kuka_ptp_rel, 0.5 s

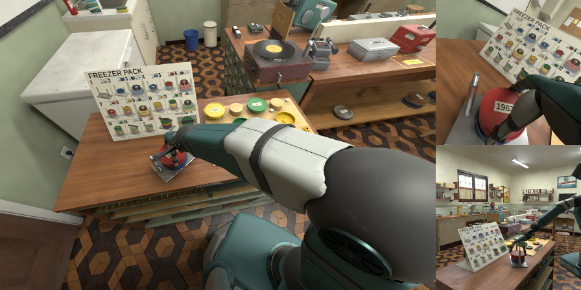R joints -74 13 116 11 23, 188 528 893, -20 14 -97, 57 82 0, 96, tips 15 -12 123, 22 106 124, 4 105 126. Torso joints 481. Base. Head 30 56. Camera 2 208 1421, 49 28 -83, 49 -87 0

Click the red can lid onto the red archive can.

PTP_REL {A1 0.03, A2 1.97, A3 0.74, A4 -2.60, A5 -0.03}
GRIP(88.6)
